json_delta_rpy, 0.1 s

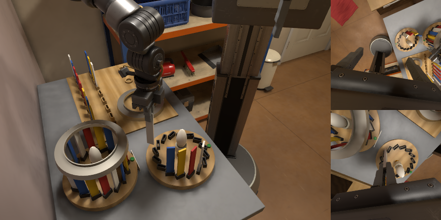R 437 -344 239, -1 0 -100, -97 23 1, 5. L 457 -1 546, 0 0 -100, 0 -100 0, 110. Base. Camera 954 -221 759, -72 -10 -68, -14 99 0

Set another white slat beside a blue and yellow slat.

{"right": {"position": {"x": 12.1, "y": 11.7, "z": -10.2}, "rotation": {"roll": 0.0, "pitch": -0.1, "yaw": 0.9}, "grip": 0.00}}
